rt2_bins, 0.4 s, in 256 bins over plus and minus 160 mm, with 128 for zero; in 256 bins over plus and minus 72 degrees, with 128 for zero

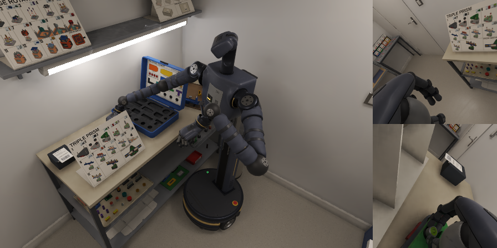R 620 -471 62, 7 0 -100, 97 22 7, 11, tips 14 34 123, 24 59 124, 5 59 125, -10 43 56, -22 42 51. L 438 202 388, 0 0 -100, -94 34 0, 21, tips 15 -29 125, 24 -65 125, 7 -65 125, -10 -41 66, -21 -39 60. Base. Camera 899 877 1192, -43 -64 -64, -84 54 2

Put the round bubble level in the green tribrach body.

0 128 127 123 127 128 128 255 129 128 128 128 128 128 128 128 128 128 128 128 128 128 128 128 128 128 128 128 128 198 128 128 128 128 128 128 128 128 128 128 128 128 128 128 128 128 128 128
